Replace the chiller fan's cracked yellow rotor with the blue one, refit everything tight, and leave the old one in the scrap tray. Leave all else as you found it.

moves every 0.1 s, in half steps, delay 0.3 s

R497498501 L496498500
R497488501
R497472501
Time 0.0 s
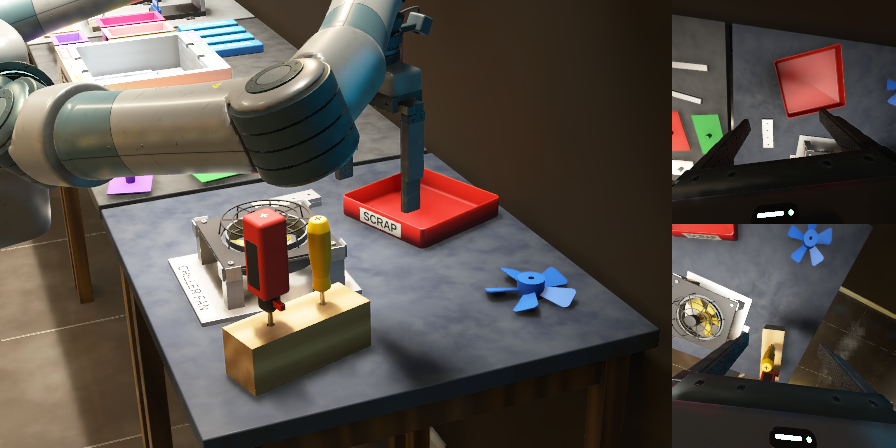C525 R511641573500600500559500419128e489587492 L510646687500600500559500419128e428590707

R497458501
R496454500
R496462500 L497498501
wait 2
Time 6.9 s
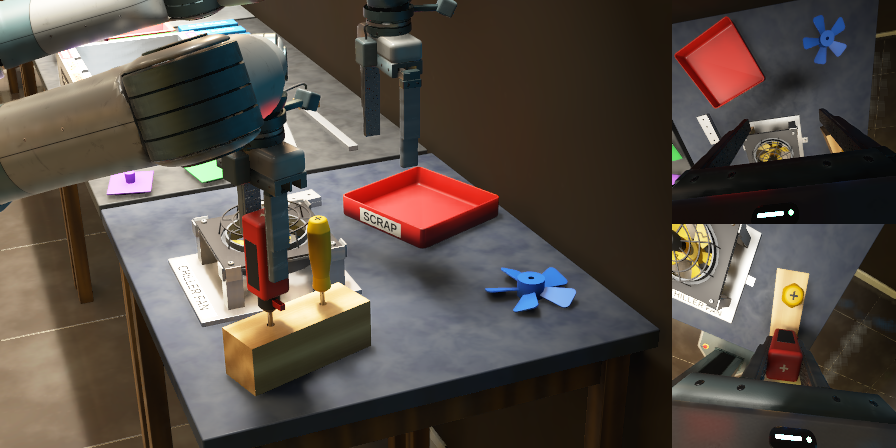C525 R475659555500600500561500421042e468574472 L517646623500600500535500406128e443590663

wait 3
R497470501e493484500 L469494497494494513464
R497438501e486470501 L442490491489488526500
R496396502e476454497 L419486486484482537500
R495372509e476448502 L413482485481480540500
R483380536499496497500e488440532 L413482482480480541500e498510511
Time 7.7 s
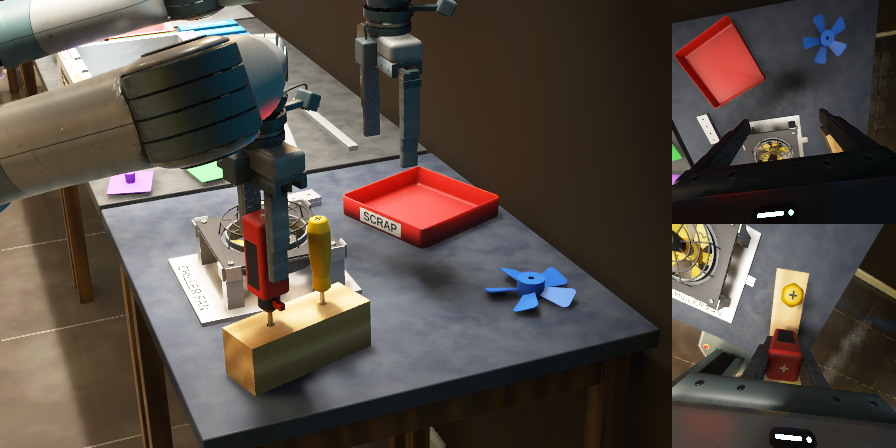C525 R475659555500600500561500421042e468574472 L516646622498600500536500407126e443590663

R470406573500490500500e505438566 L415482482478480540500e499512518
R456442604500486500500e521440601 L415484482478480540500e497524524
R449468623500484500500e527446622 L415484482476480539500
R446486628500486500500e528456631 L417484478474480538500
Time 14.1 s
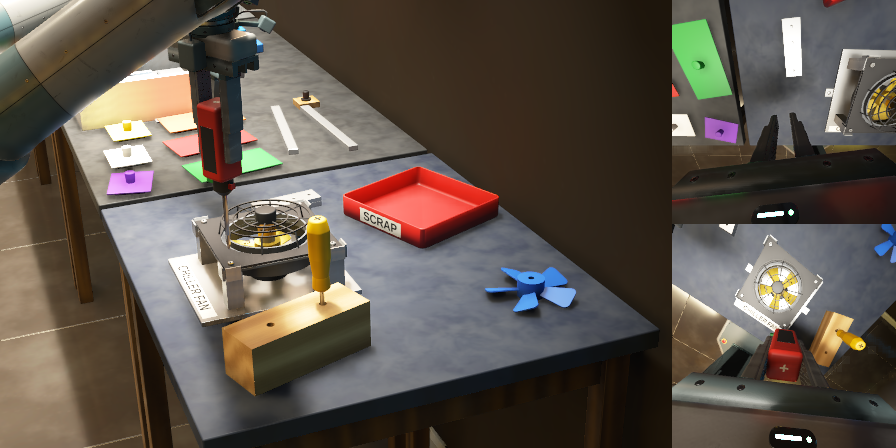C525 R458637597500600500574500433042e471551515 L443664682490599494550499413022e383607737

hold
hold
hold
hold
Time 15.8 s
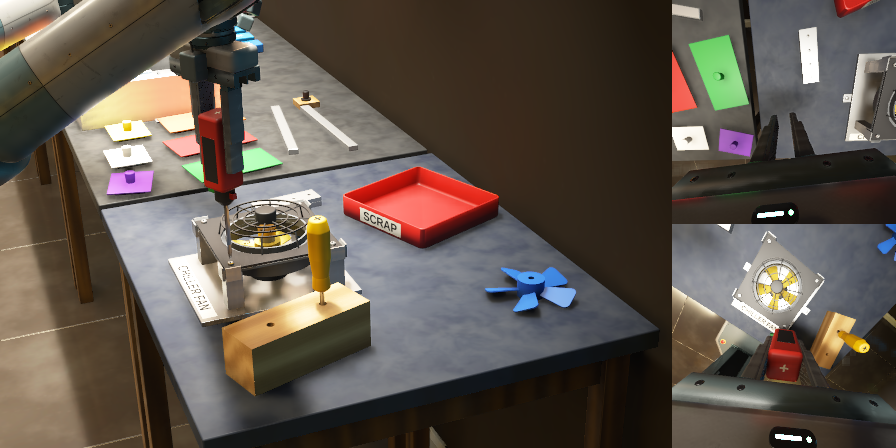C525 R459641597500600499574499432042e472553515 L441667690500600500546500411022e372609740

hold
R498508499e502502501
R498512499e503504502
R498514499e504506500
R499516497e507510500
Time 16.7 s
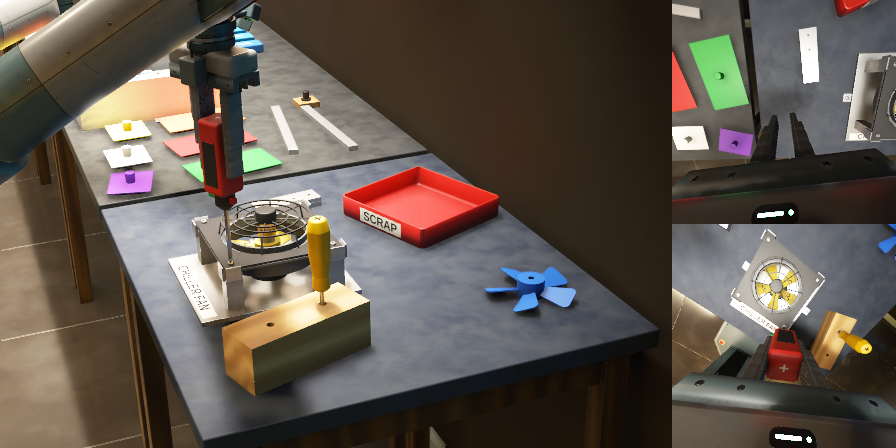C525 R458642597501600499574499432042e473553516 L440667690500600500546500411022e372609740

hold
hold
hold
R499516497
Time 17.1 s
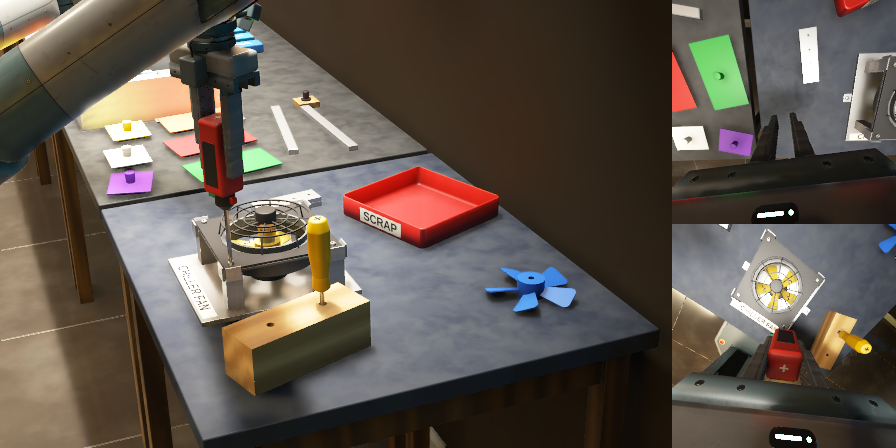C525 R459642597500600499574499432042e473553516 L440667690500600500546500411022e373609740

hold
hold
hold
hold
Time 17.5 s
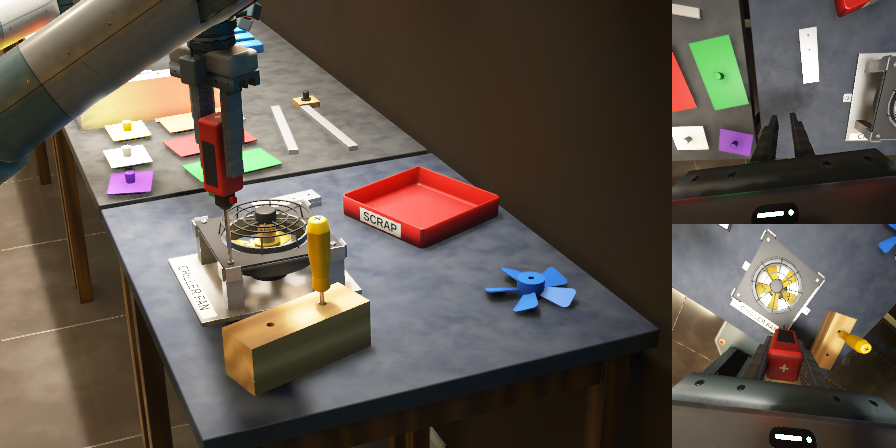C525 R459642597500600499574499432042e473553516 L440667690500600500546500411022e373609740

hold
hold
hold
hold
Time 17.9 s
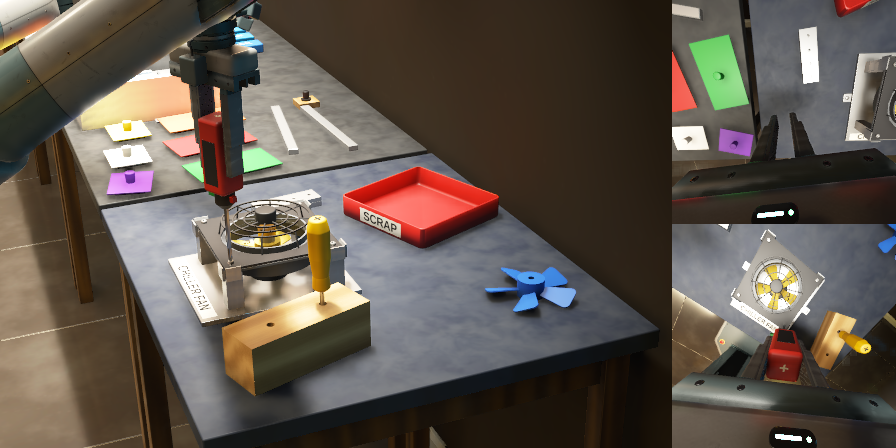C525 R459641597500600499574499432042e473553516 L440667690500600500546500411022e373609740

hold
hold
hold
hold
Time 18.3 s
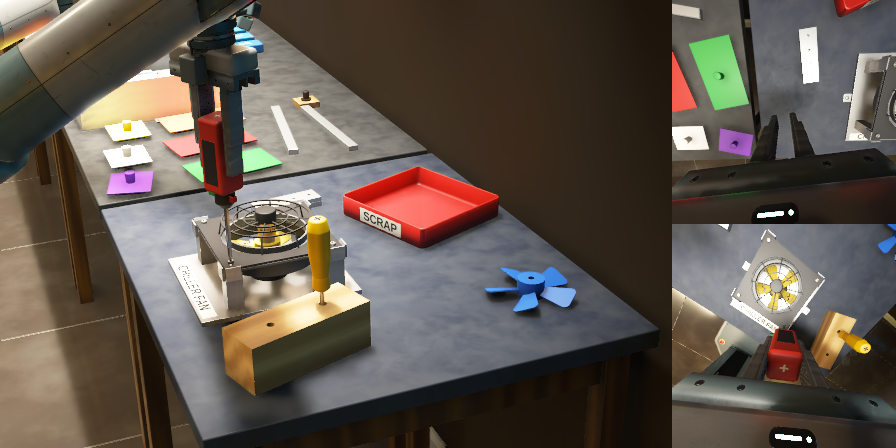C525 R459641597501600499574499432042e473553516 L440667690500600500546500411022e373609740

R499518497
hold
hold
hold
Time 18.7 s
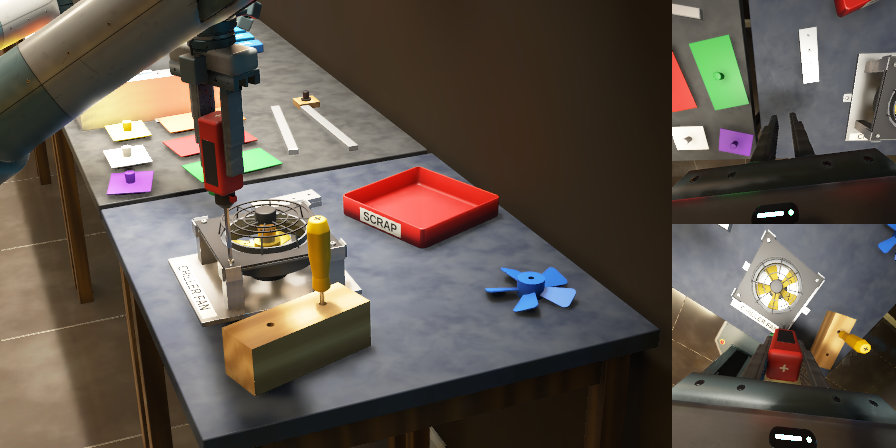C525 R459641597501600499574499432042e473553516 L440667690500600500546500411022e373609740

hold
hold
hold
R498506496
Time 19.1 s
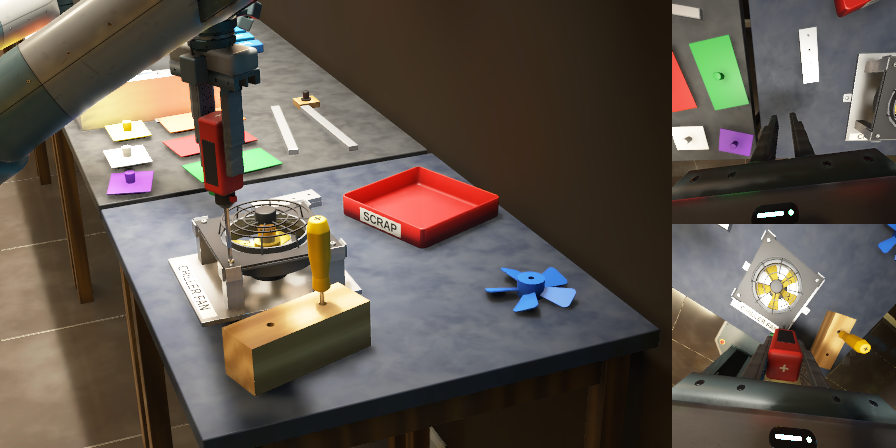C525 R459641597500600499574499432042e473553516 L440667690500600500546500411022e373609740

R498496496
R498486496
R498476496
R497470498
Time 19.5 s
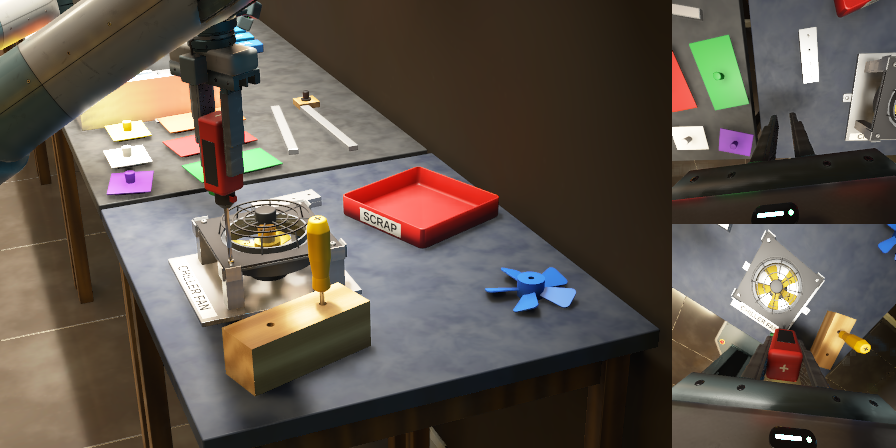C525 R459641597500600499574499432042e473553516 L440667690500600500546500411022e373609740

R496470500e492488498
R492466514e490482513
R487460534e489478533
R476460563e488474563
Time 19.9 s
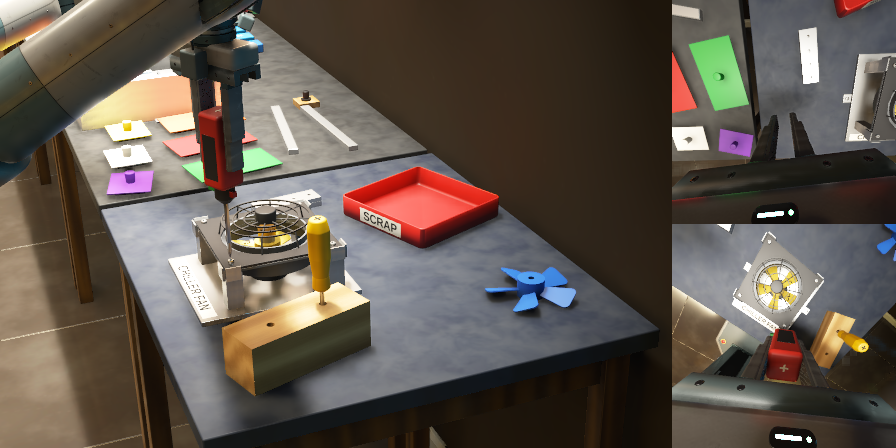C525 R459639597500600500574500432042e472553515 L441667690500600500546500411022e372609740

R465466584e488478589
R458480601e486482604
R456490607e487490611
R456502607503500499500e486498613
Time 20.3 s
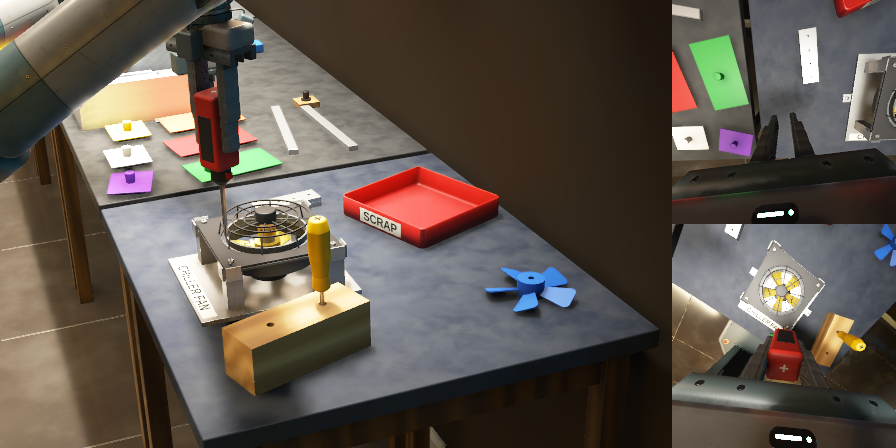C525 R457633601500600499574500432042e470549519 L441667690500600500546500411022e372609740

R460512602e486504608
R464526586e489512596
R471536567e495520579
R483544539e501524552
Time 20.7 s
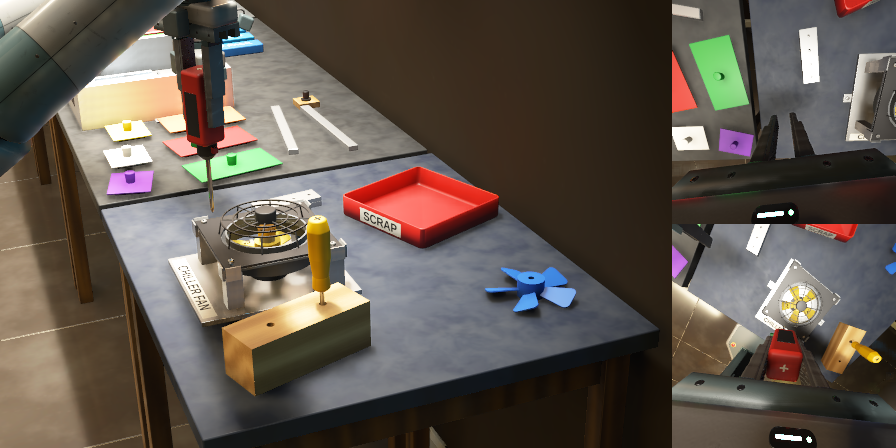C525 R450631619500600499574499432042e467546538 L440667690500600500546500411022e372609740

R492544516e507524530
R497534501e510518515
R499524497e508514510
R498512496e506510506
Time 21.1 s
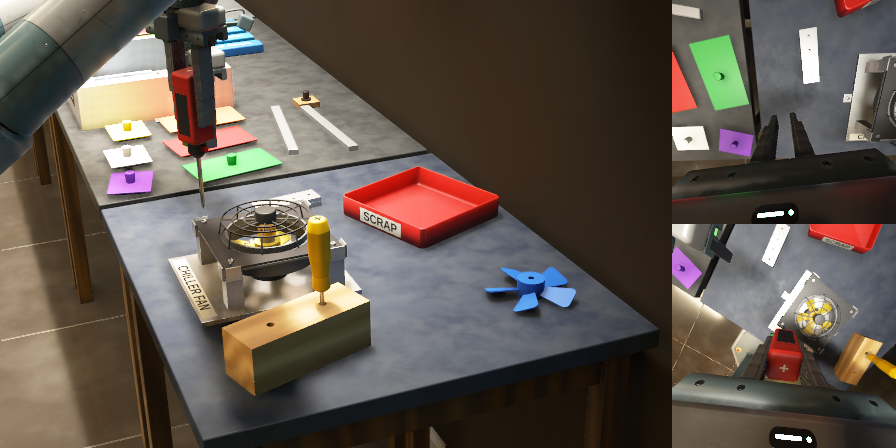C525 R445637632501600500574499433042e465548552 L440667690500600500546500411022e373609740

Re502508504
hold
hold
hold
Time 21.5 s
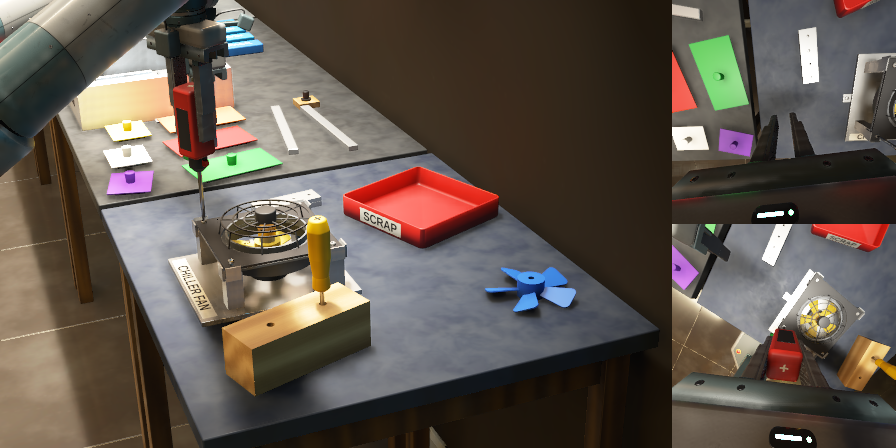C525 R445642633500600500574500432042e466550554 L441667690500600500546500411022e373608740

hold
R499506497
R499512497
R499514497
hold
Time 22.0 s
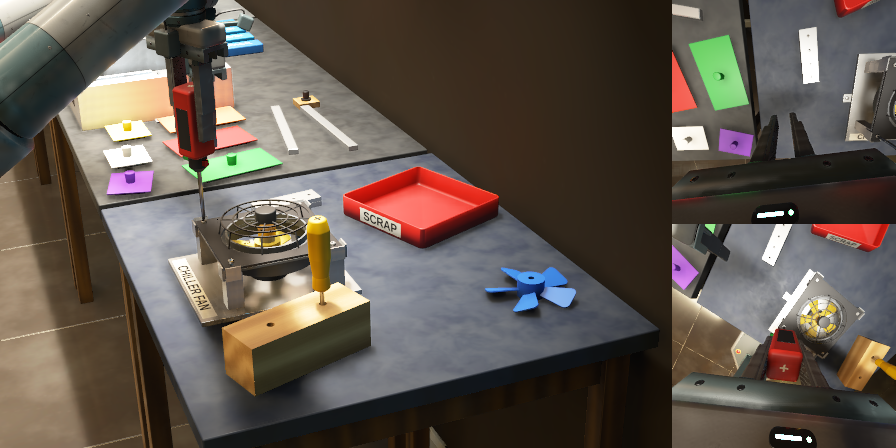C525 R445642633501600500574500432042e466550554 L441667690500600500546500411022e373609740

R499516497
hold
hold
R499516497
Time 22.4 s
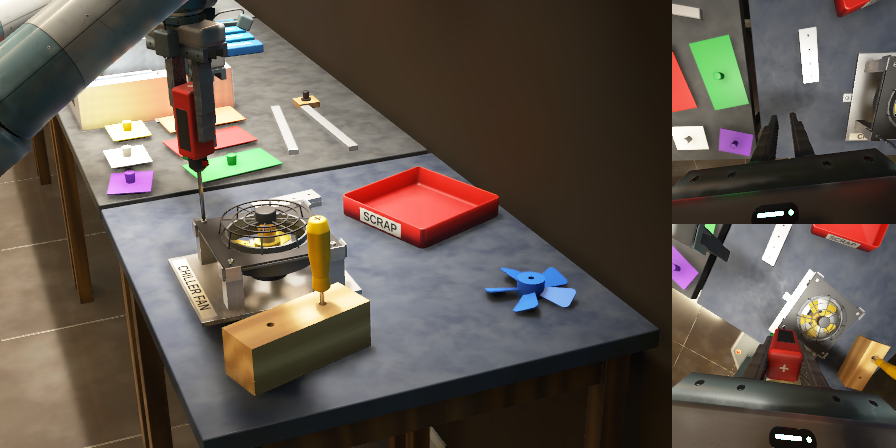C525 R445642633501600500574500432042e466551554 L440667690500600500546500411022e373609740

hold
hold
R499516497
hold
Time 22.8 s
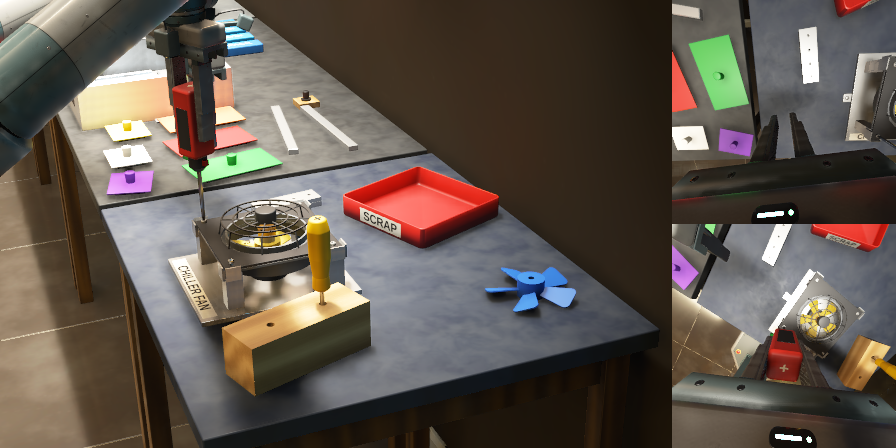C525 R445642633501600500574500432042e466551554 L440667690500600500546500411022e373609740

hold
hold
hold
hold
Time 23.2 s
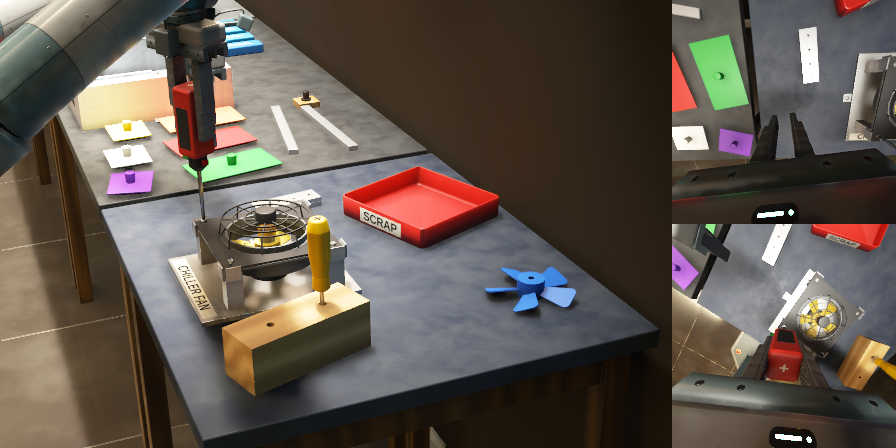C525 R445642633501600500574500432042e466551554 L440667690500600500546500411022e373609740

R499518497
hold
R499518497
hold
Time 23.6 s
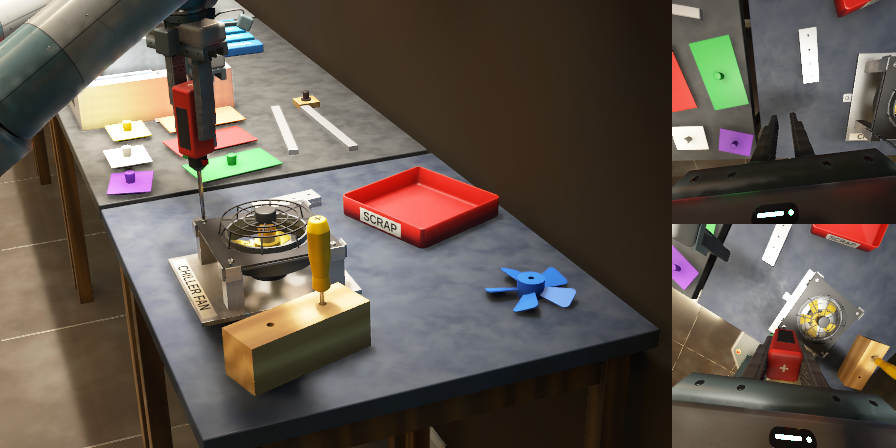C525 R445641633501600500574500432042e466551554 L440667690500600500546500411022e373609740

R499518497
hold
hold
hold
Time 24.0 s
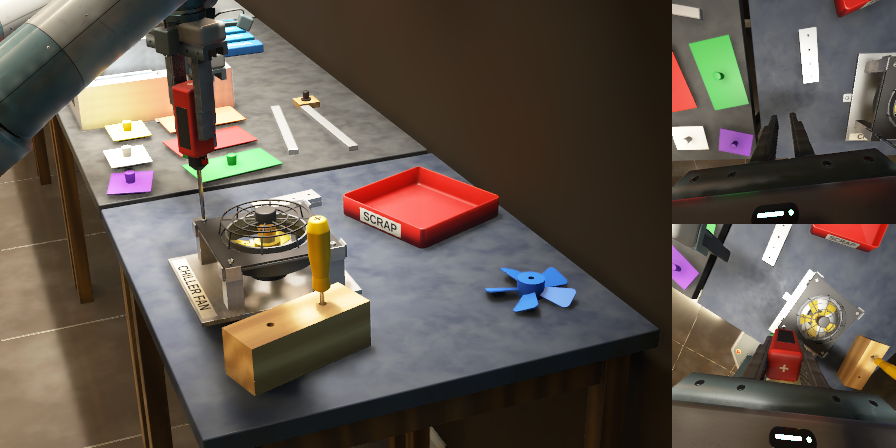C525 R445641633501600500574499432042e466551554 L440667690500600500546500411022e373609740

hold
hold
R499516497
hold
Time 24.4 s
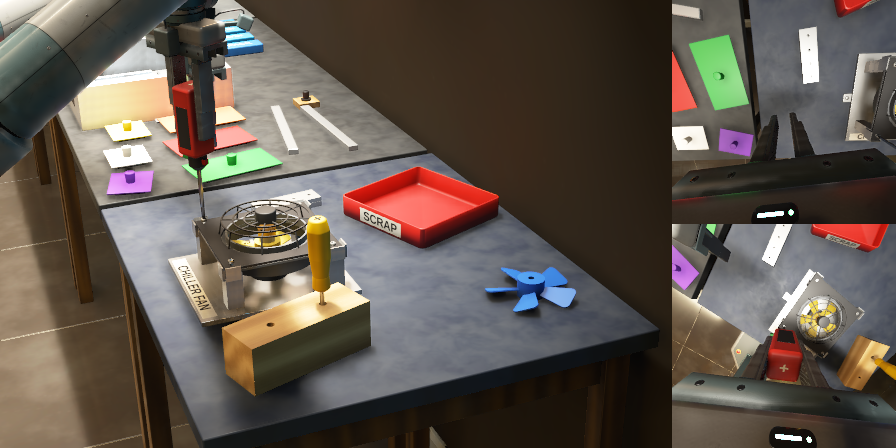C525 R445641633501600500574500432042e466551554 L440667690500600500546500411022e373609740

hold
hold
hold
R499506497
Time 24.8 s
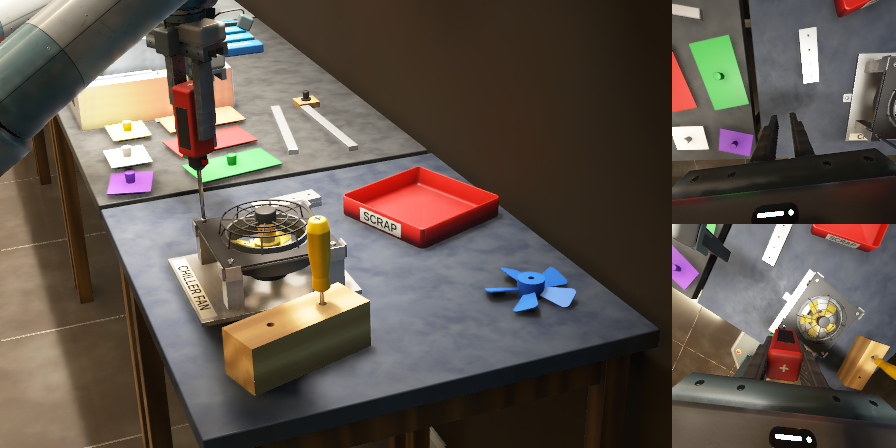C525 R445641633501600500574500432042e466551554 L440667690500600500546500411022e373609740

R499496497
R499486497
R498476496
R498470496e493486496
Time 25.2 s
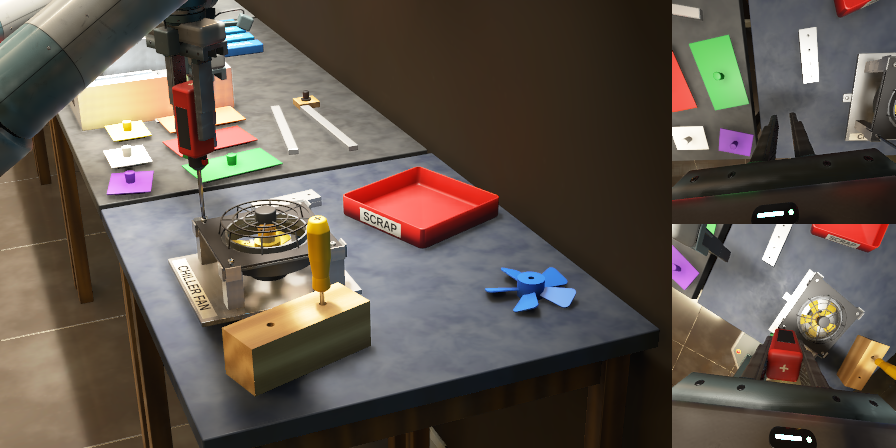C525 R445641633500600500574500432042e466551554 L440667690500600500546500411022e373609740

R499468497
R517464503
R536458510
R564458522
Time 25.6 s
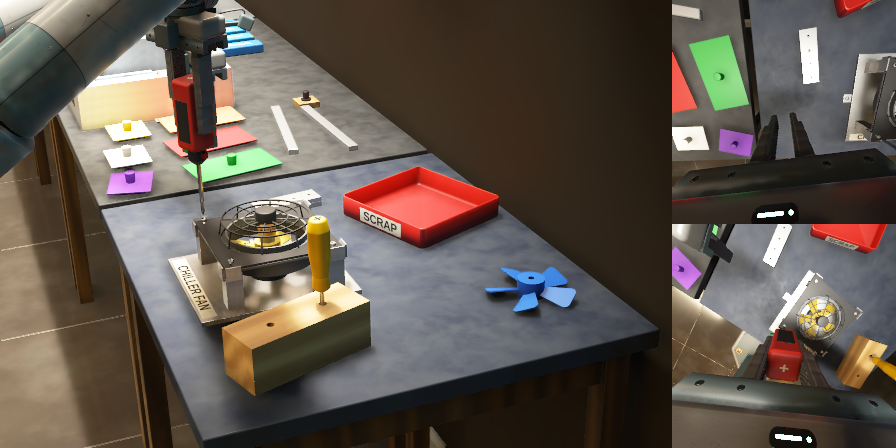C525 R445638633500600500574500432042e466550553 L441667690500600500546500411022e373609740

R586466531e511522513
R602478536e514530523
R607490536e515536530
R607502536e516542535
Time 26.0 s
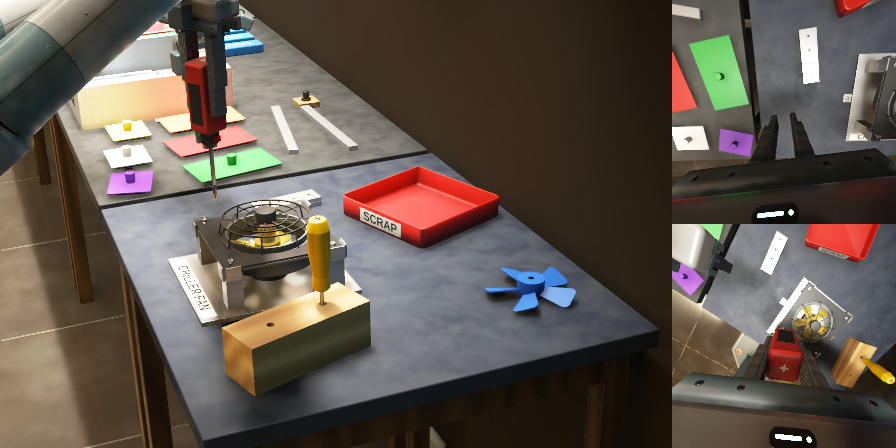C525 R452632635500600500574500432042e466549553 L441667690500600500546500411022e373609740

R604512537e516548543
R591526532e516548540
R569538525e516548535
R541546513e513540524
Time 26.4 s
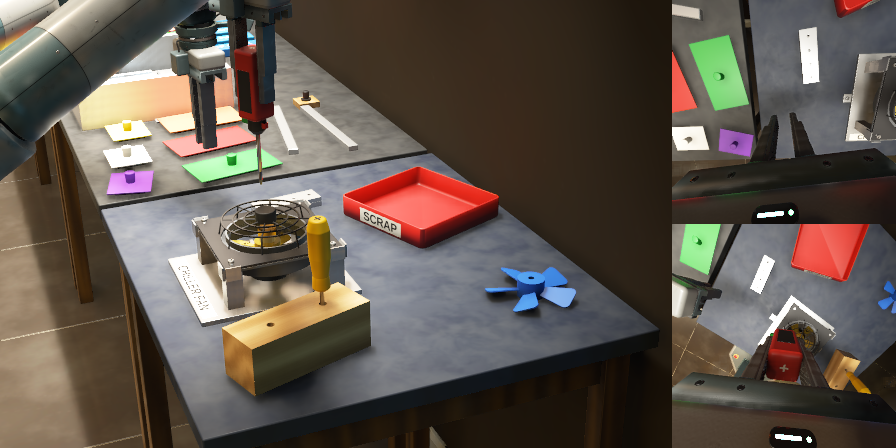C525 R470631642500600500574500432042e468554556 L441667690500600500546500411022e373609740

R519544504e512532514
R505536499e508522510
R499524497
hold
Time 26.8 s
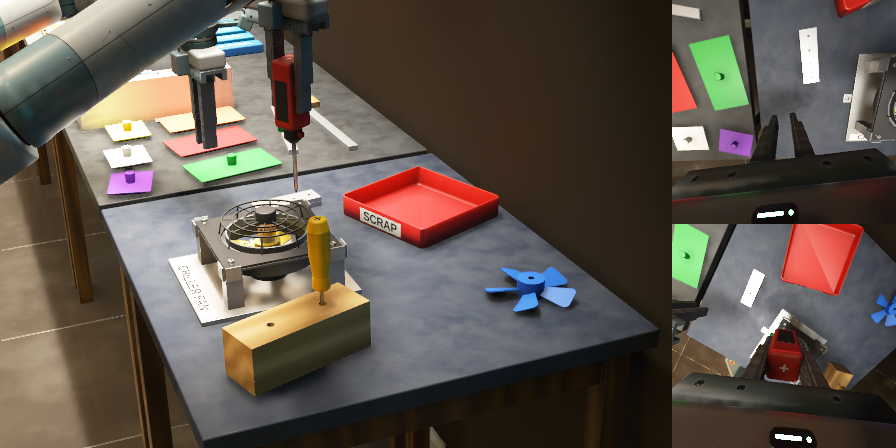C525 R481638647500600500574500432042e471562562 L441667690500600500546500411022e372608740

hold
R498500499
hold
hold
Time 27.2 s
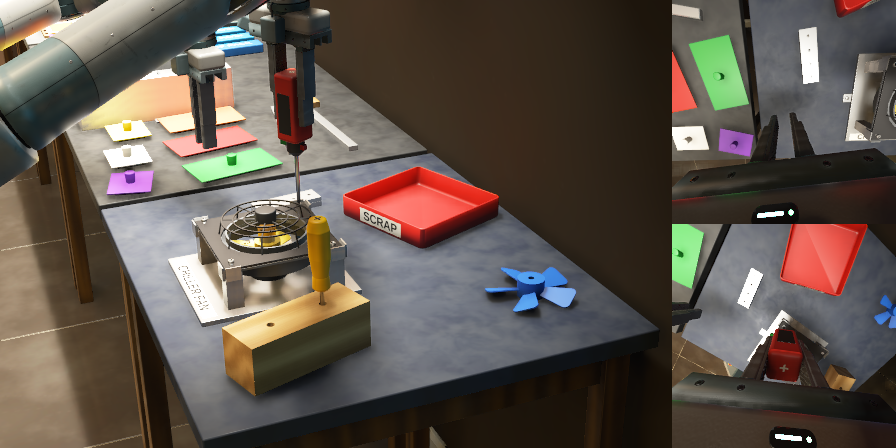C525 R481642647500600500574500432042e472564562 L440667690500600500546500411022e372609740

R499506497
R499512497
R499514497
hold
hold
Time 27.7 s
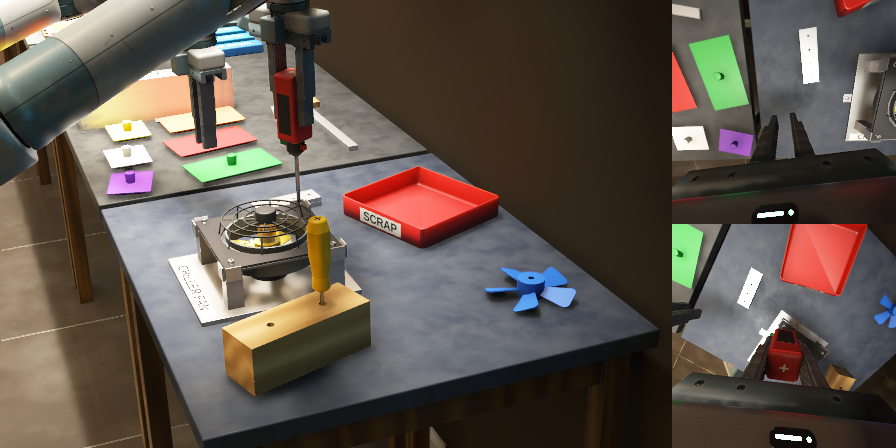C525 R481642647500600500574500432042e472564563 L440667690500600500546500411022e372609740

hold
hold
hold
hold
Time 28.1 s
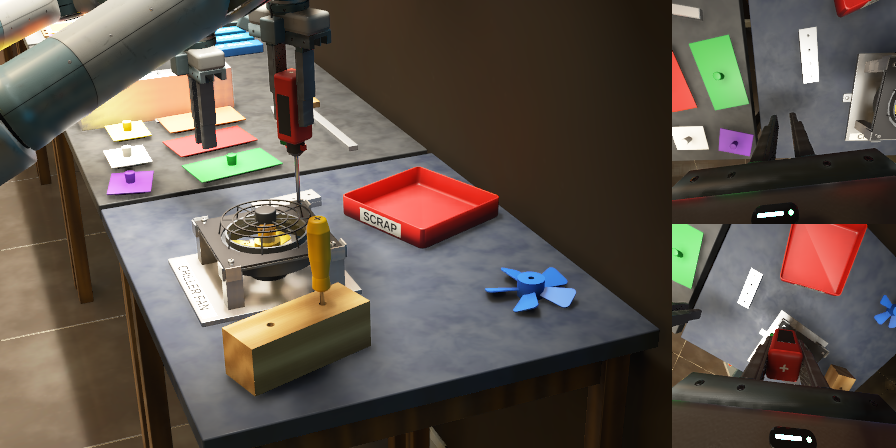C525 R481642647500600500574500432042e472564562 L440667690500600500546500411022e373609740

hold
hold
hold
hold
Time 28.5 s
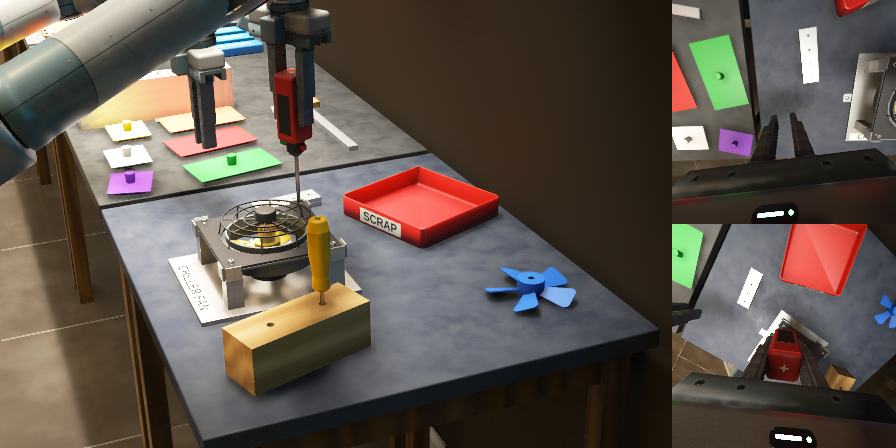C525 R481642647500600500574500432042e472564563 L440667690500600500546500411022e373609740

hold
hold
hold
hold
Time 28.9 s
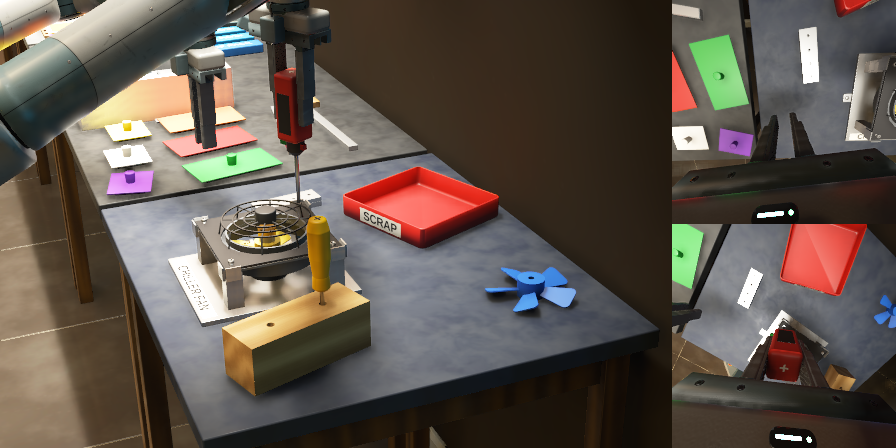C525 R481642647500600500574500432042e472564563 L440667690500600500546500411022e373609740

hold
hold
R499516497
hold
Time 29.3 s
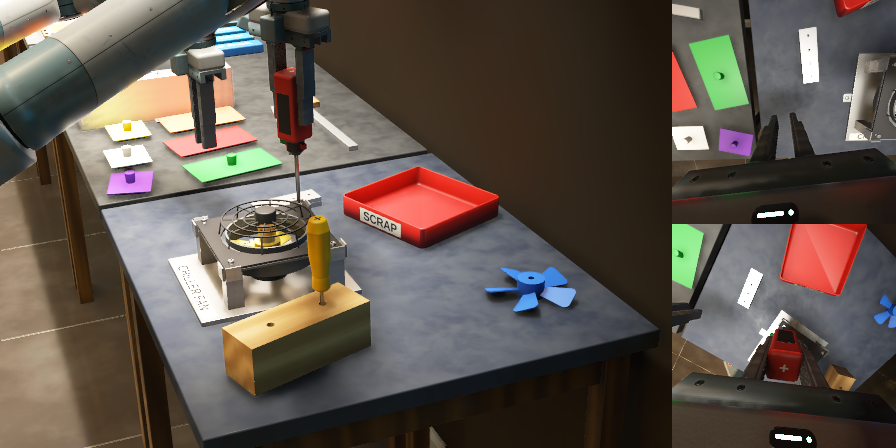C525 R481642647500600500574500432042e472564563 L440667690500600500546500411022e373609740

R499516497
hold
hold
hold
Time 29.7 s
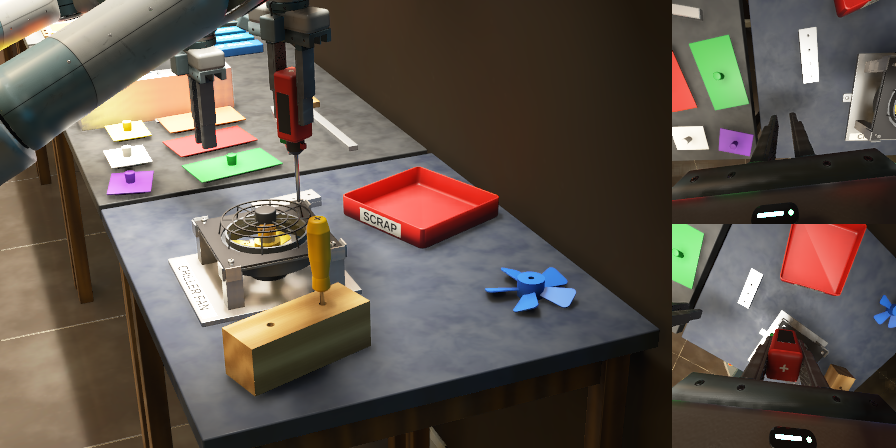C525 R481641647500600500574500432042e472564562 L440667690500600500546500411022e373609740

R499516497
hold
hold
hold
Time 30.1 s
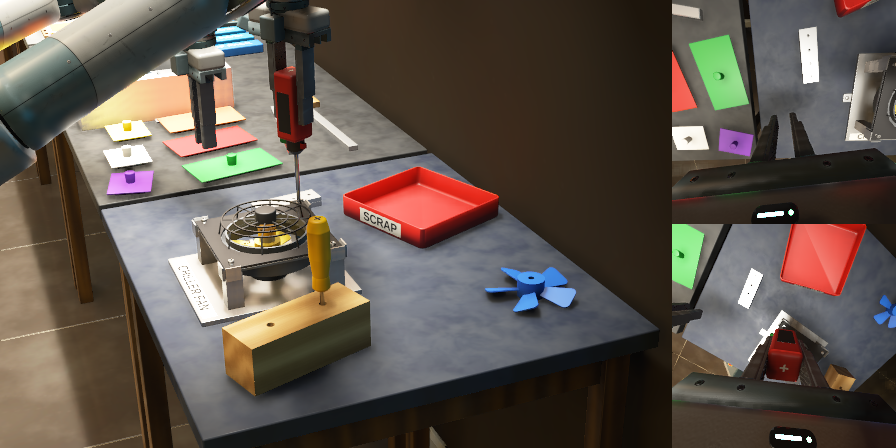C525 R481641647500600500574500432042e472564562 L440667690500600500546500411022e373609740

hold
hold
R499504497
R499494497
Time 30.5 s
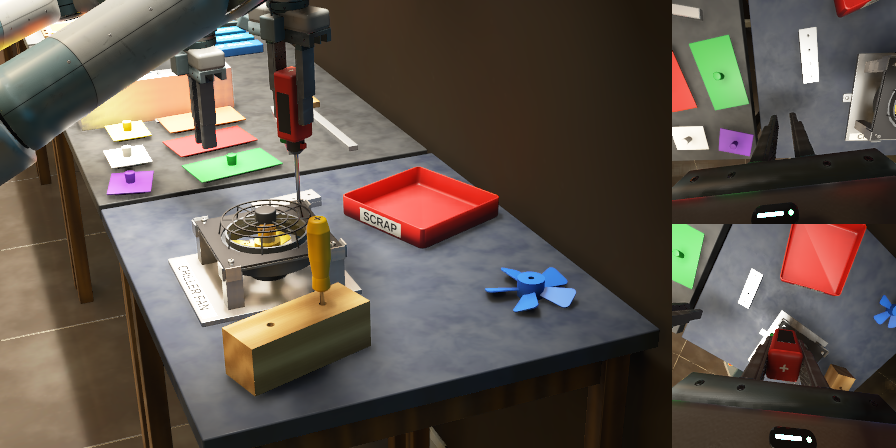C525 R481641647500600500574500432042e472564562 L440667690500600500546500411022e373609740

R499484497
R499474497
R498468496
R497468493
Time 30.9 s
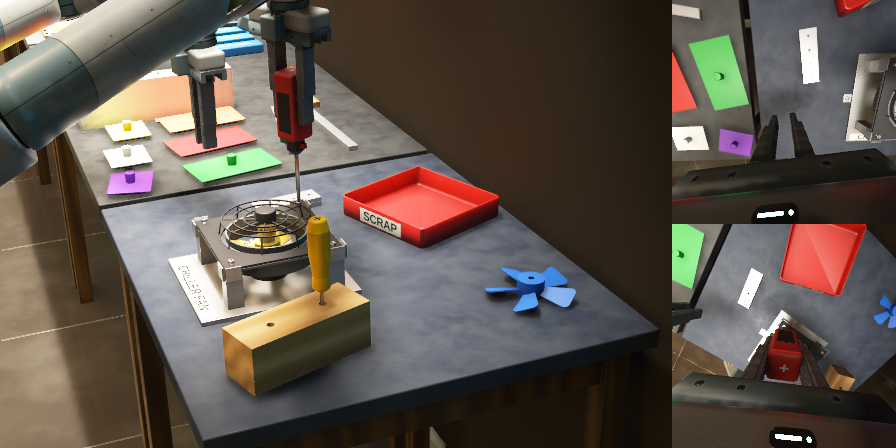C525 R481641647500600500574500432042e472564562 L441667690500600500546500411022e373609740

R502464480
R514458462
R524458433e509480442
R532466409e514480422
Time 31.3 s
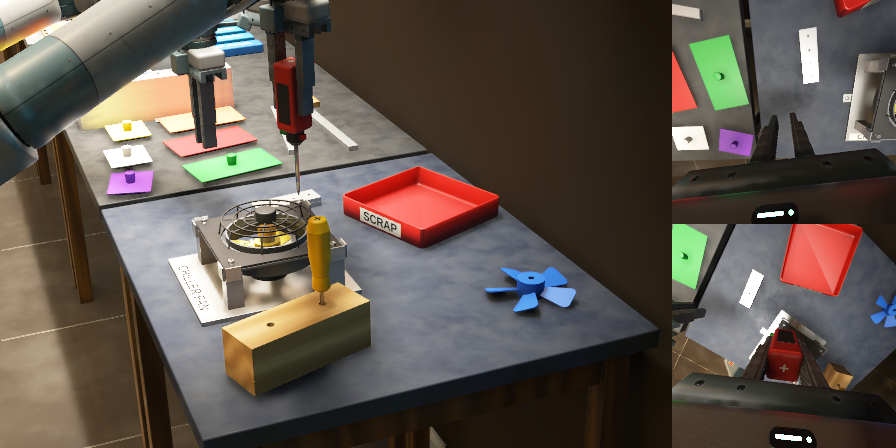C525 R481637646500600500574500433042e471563562 L440667690500600500546500411022e372609740

R536478393e520488409
R538488390e522498406
R539502388e520504405
R539512393
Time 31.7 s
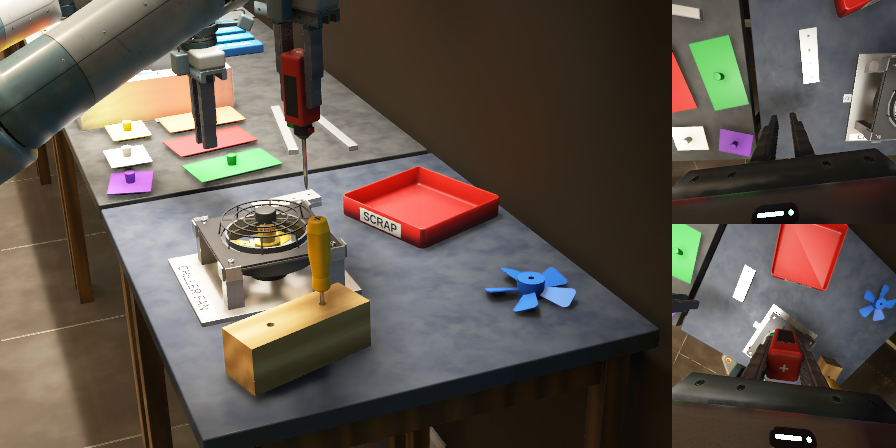C525 R486631636501600500574500432042e472559553 L441667690500600500546500411022e373609740

R533526407
R524536426
R514544454
R506544478
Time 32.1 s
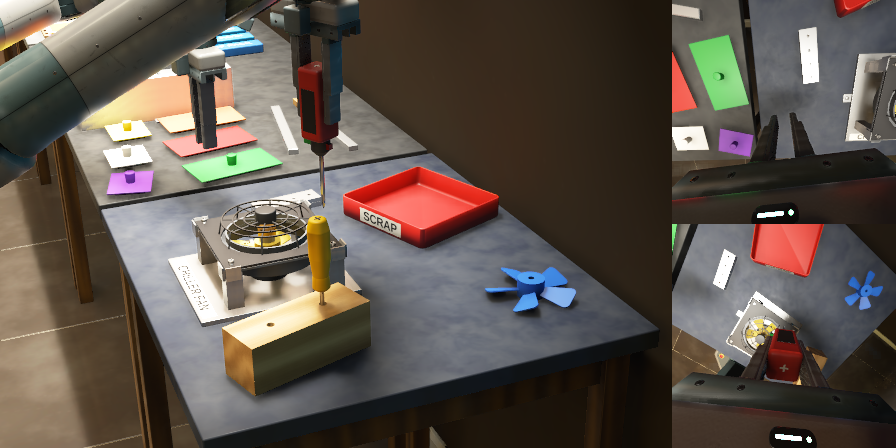C525 R493632618501600501574500432042e475558535 L441667690500600500546500411022e372609740

R500534493
R498524499
hold
hold
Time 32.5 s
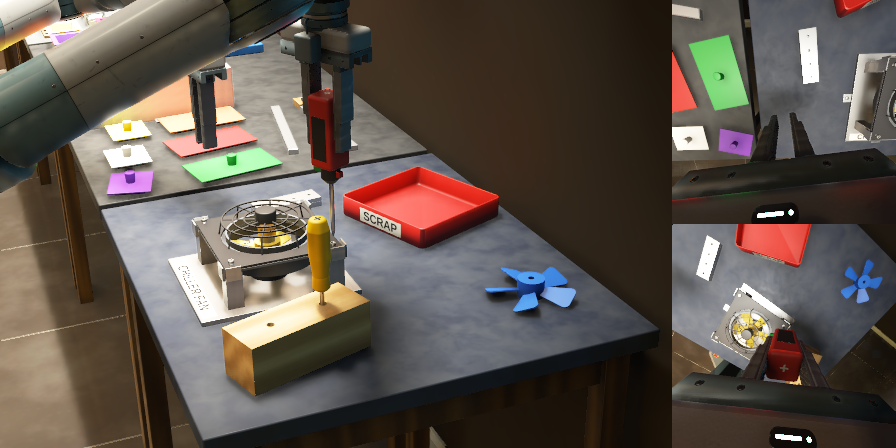C525 R495640610500600500574500432042e478562527 L441667690500600500546500411022e372609740

R499500497
hold
hold
R499506497e501502505
R499512497e501504505
